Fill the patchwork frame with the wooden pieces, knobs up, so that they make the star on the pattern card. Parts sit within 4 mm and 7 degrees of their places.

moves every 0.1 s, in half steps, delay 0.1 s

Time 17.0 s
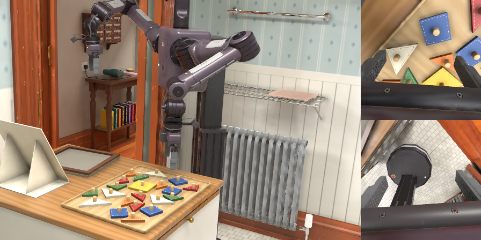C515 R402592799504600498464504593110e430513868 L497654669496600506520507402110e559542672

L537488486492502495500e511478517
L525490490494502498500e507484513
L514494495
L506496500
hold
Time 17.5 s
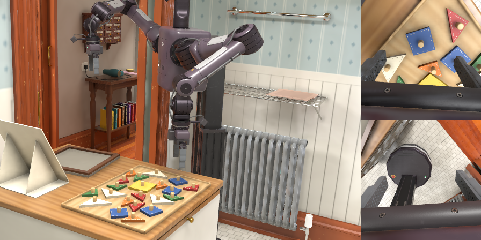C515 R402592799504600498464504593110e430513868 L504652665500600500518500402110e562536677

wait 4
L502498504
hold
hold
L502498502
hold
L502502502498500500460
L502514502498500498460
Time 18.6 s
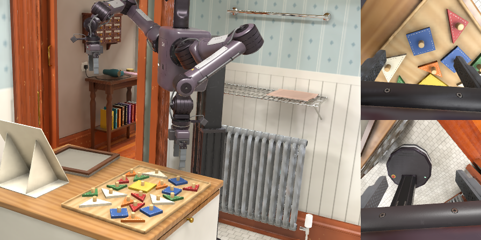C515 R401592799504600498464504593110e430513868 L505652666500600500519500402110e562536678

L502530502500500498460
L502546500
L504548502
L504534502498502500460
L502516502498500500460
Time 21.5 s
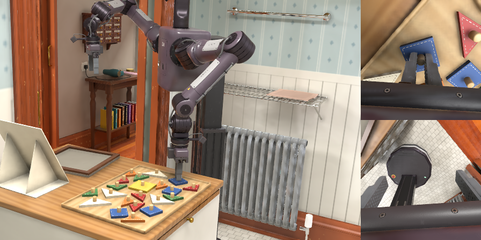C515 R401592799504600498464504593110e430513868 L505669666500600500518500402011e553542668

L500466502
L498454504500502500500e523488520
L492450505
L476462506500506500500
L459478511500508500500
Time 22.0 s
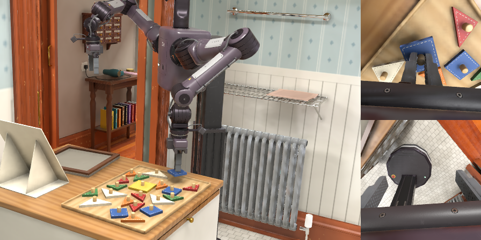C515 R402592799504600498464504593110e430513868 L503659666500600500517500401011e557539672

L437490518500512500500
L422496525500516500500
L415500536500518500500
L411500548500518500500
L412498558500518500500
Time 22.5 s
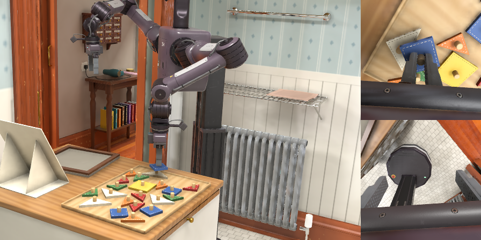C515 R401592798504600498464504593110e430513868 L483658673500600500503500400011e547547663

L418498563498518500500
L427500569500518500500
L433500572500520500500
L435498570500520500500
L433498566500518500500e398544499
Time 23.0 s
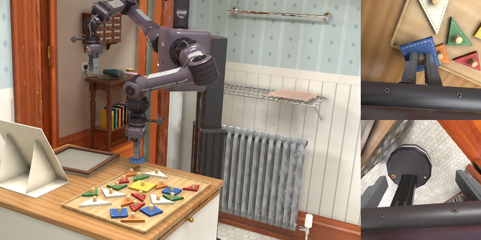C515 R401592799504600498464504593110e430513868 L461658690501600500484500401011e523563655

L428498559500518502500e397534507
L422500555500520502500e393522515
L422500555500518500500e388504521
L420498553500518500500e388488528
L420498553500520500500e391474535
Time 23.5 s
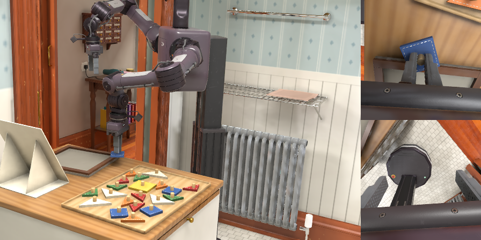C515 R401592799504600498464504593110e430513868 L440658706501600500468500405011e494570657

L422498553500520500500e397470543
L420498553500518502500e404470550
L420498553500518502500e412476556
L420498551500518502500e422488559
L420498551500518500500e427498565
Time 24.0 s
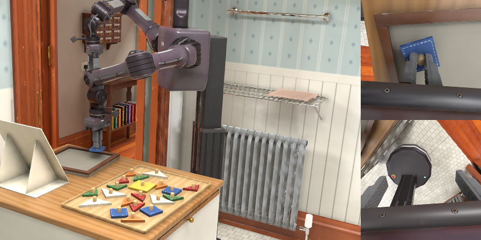C515 R401592799504600498464504593110e430513868 L417658720500600500451500413011e467563669

L422500551500518500500e433500570
L422498551500518502500e437500574
L431502547500518502500
L439504542500516502500
L452506531500512502500
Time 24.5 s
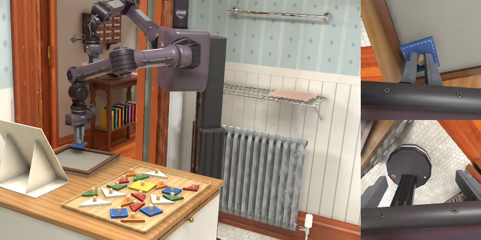C515 R401593799504600498464504593110e430513868 L396659733501600500437500423011e449562687

L464508522500508502500
L479506515502506500500
L489504507
hold
L502500500
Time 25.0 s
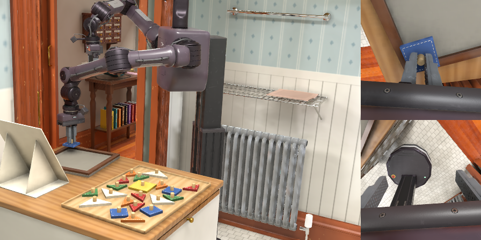C515 R401592799504600497464504593110e430513868 L388661738501600500432500427011e444564697

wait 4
L504498496
L504498494
hold
hold
hold
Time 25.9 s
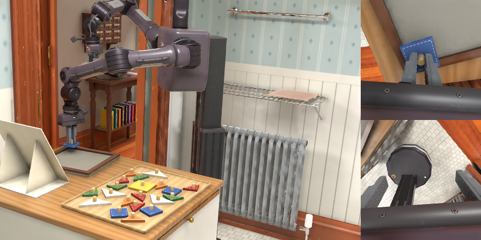C515 R401592799504600497464504593110e430513868 L388661737500600500432500427011e444564697

L504508500
L504518502500498500500
L504522500
L502520500
L502516500
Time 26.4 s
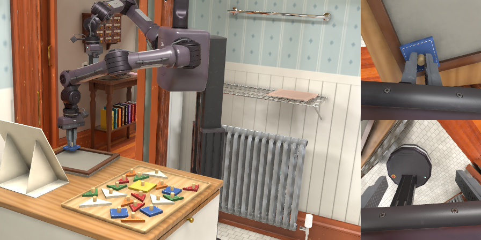C515 R401592799504600497464504593110e430513868 L388665737501600500433500426011e444566698

L502512500
L502508502
L502506504
L502504502
L502502500500500500513
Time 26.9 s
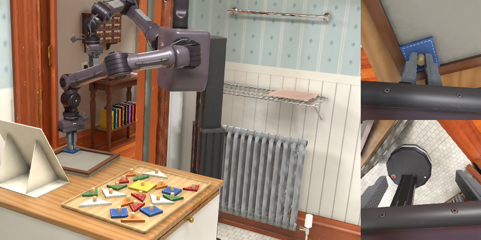C515 R401592799504600497464504593110e430513868 L388668738501600500433500426011e443568699

hold
hold
hold
hold
hold
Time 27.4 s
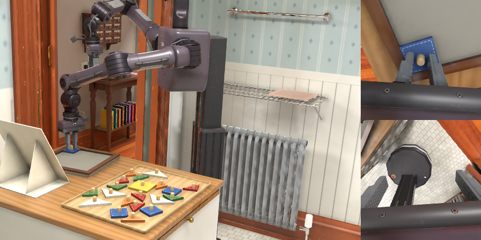C515 R401592799504600497464504593110e430513868 L388668738500600500433500426022e443568700

hold
hold
L504484498
L504472498
L506464496
L513462491
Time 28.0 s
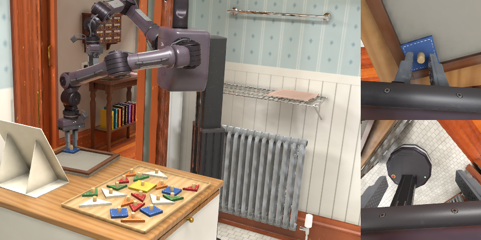C515 R401592799504600497464504593110e430513868 L388665738501600500433500426024e443567699

L525474480500502500500
L538490467500504500500e521486459
L553498453500506500500
L566498442500506500500
L575500435500506500500
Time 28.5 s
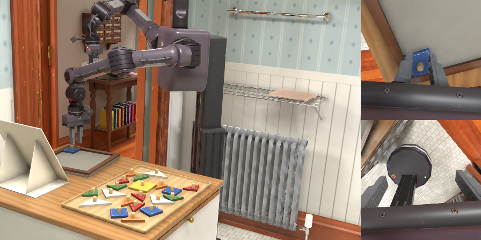C515 R401592799505600497464504593110e430513868 L396660731500600500431500428024e449562688

L579498431500506500500
L581498431500508500500
L579498431500508500500e568488440
L579500431500506498500
L581498433500506498500
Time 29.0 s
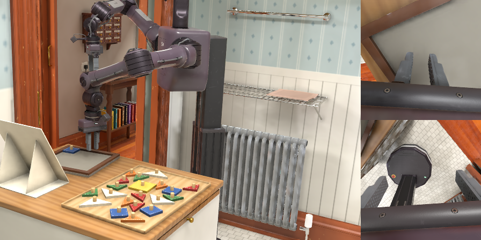C515 R401592799505600497464504593110e430513868 L417660713500600500426500433024e467560668

L581498433500508500500
L579498431500508500500
L579498431500506500500
L581500433500506500500
L579498433500508500500
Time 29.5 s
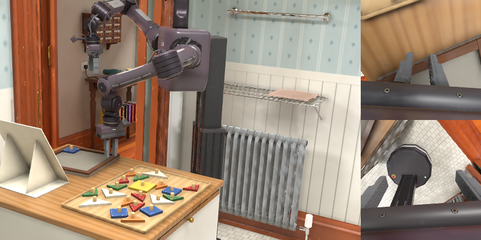C515 R401592799505600498464504593110e430513868 L439660694500600500422500438024e494559656

L577498431498508498500
L575498429498506498500
L573498429500506500500
L577498431500508500500
L583498435500508500500
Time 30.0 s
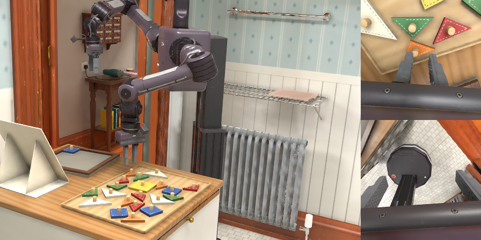C515 R401592799504600498464504593110e430513868 L458660676500600500418500443024e524560655

L582498437498506500500e594510532
L582498437498506500500
L580498437500508500500
L579498435500508500500
L570502441498506500500
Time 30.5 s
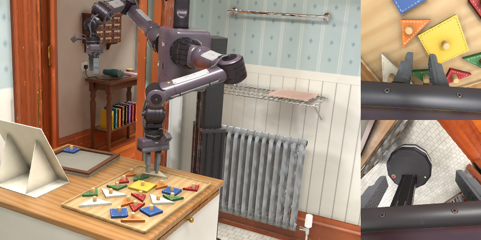C515 R402592799504600498464504593110e430513868 L482660656500600500414500449024e550561664

L562508448498506500500e531500522
L549510459e521502515
L536512470500502500500e508500507
L523510482e502502502
L515506491
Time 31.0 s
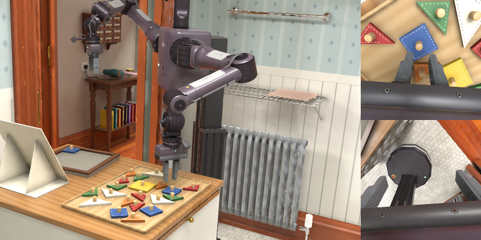C515 R402592799504600498464504593110e430513868 L498662643500600500412500453024e559561670

L508502497
hold
L500498502500502500500
hold
hold
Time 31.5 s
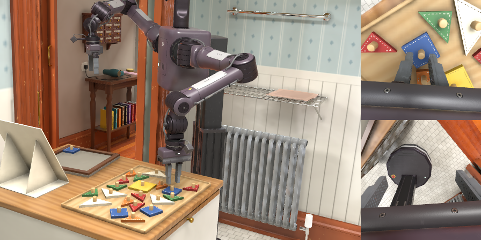C515 R401592799504600498464504593110e430513868 L500663641500600500412500453024e559561670

hold
hold
L500498506
hold
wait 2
L500512504
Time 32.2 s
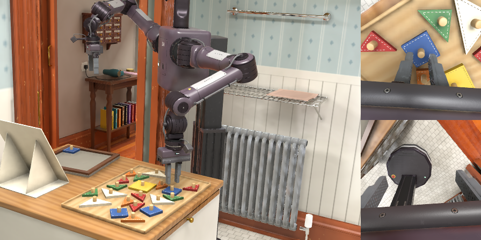C515 R401592799504600498464504593110e430513868 L499663642500600500411500454024e559561670

L500524504
L502524502
L502518500
L502510502
L500504502
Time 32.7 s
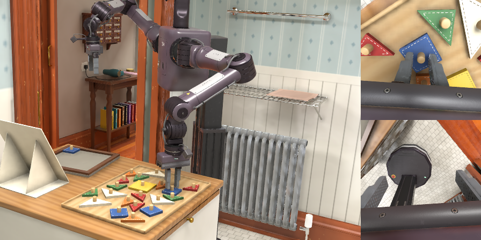C515 R401592799504600498464504593110e430513868 L499669642500600500411500454024e557561669

hold
hold
L502498502498500500476
hold
hold
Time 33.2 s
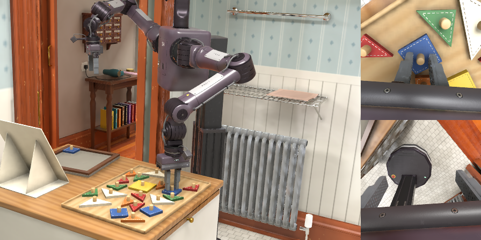C515 R401592799504600498464504593110e430513868 L499669642500600500411500454024e556561668

hold
hold
hold
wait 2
L502484502
L500466504
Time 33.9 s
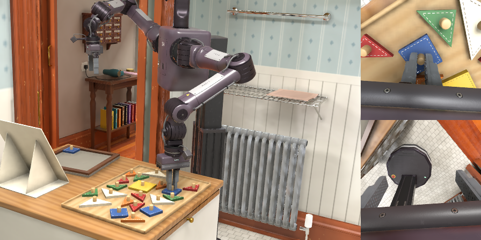C515 R401592799504600498464504593110e430513868 L499669642500600500411500454011e556561668

L497454508
L493450514e511502509
L482460525500498500500
L470474536
L456488551502498500500
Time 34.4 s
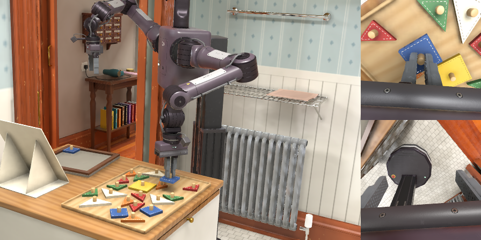C515 R402592799504600498464504593110e430513868 L497659644500600499412499453011e560561671

L446496562
L437500566500498500500e452508469
L430500563500496500500
L422498559
L418498557500498500500
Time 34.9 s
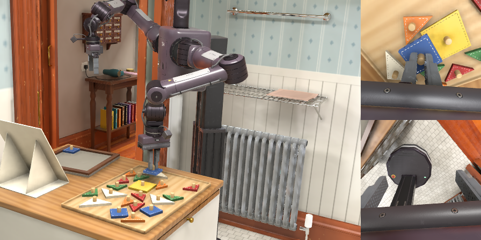C515 R401592799504600498464504593110e430513868 L478658661500600500413500451011e549561664

L416498560500498500500
L417500569500498500500
L423498577500496500500
L428498583
L434498590500498502500
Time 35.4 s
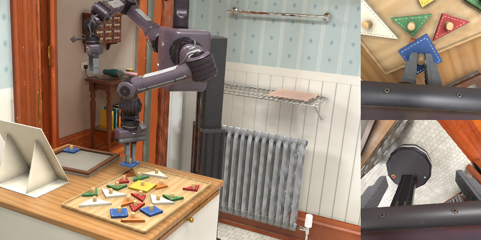C515 R401592799504600498464504593110e430513868 L455658679501600500414500449011e521559654

L442498594502498502500e385492508
L451498595502496500500
L458498593500496500500
L460500589
L456500583500498500500
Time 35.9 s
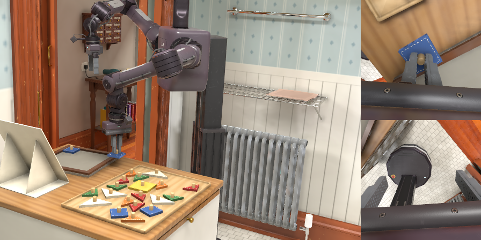C515 R401592799504600498464504593110e430513868 L442658702500600500415500447011e491558657

L453500575
L454502563500498502500
L461504547e441502538
L472506534502498500500
L482506523502498500500
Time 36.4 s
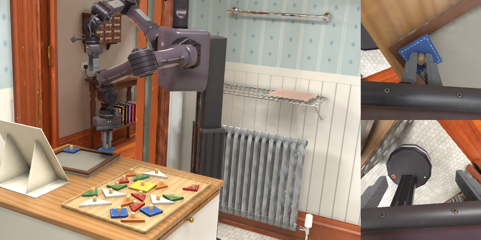C515 R401593799504600498464504593110e430513868 L429659721500600499416500445011e469560667

L491504513
hold
hold
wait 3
L502500498
hold
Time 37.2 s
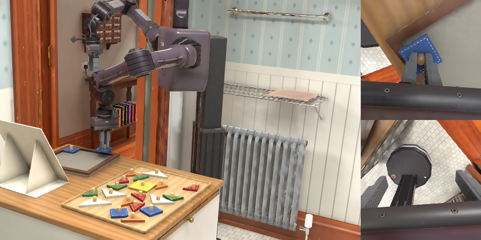C515 R401592799504600498464504593110e430513868 L426660724500600500417500445011e466561669

hold
hold
L502510500
L502522500
L502524500
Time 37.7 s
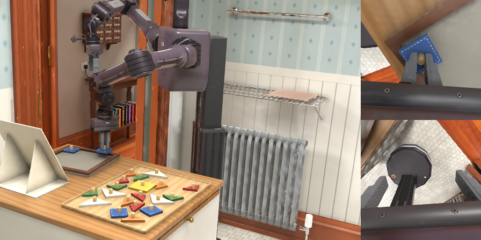C515 R401592799504600498464504593110e430513868 L426662724500600500417500445011e466562669

L502522500
L502518500
L502512500
L504506502
L508506505
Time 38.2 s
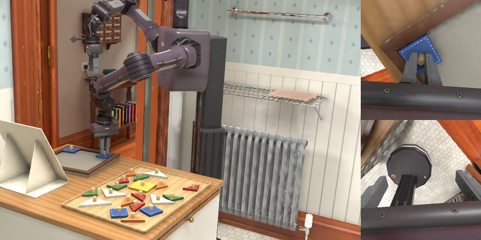C515 R401592799504600498464504593110e430513868 L426667723500600500417500445011e465565670

L506504502
L502502500500500500513
L502500500
hold
hold
hold
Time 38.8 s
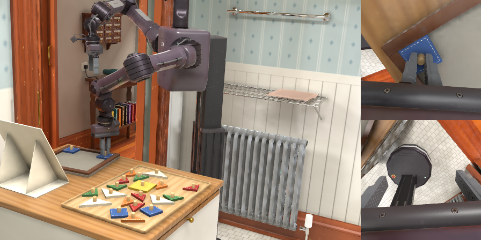C515 R401592799504600497464504593110e430513868 L427668724500600500417500444011e465565670

hold
hold
hold
L502486500
L502472500
L502462496
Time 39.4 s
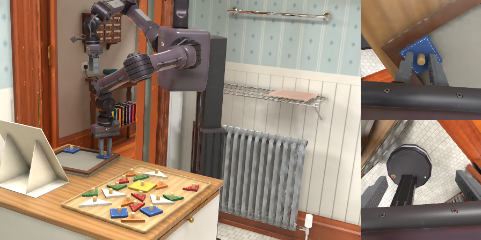C515 R401592799504600498464504593110e430513868 L427667724500600500417500444024e465565670

L507462488
L514476473500502500500
L523492455e534484476
L530498436500504500500e550484467
L537498422
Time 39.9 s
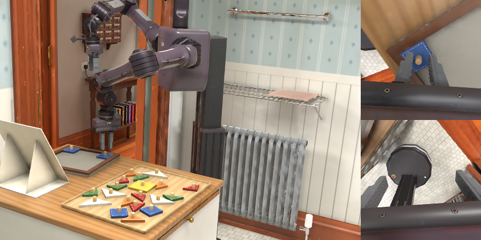C515 R401592799505600497464504593110e430513868 L429660718500600500416500445024e471560665

L542498413500504500500
L542498407500506500500
L544498407498506500500
L544498407498504500500
L542498407500504500500
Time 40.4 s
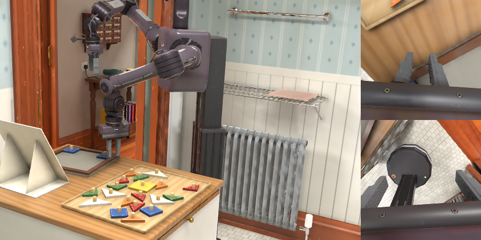C515 R402592799504600498464504593110e430513868 L440660694500600500414500449024e495559656

L542498407500506500500e577496491
L542498407e570496497
L542498407498504500500e564500500
L544498407498506500500
L544498407500506500500
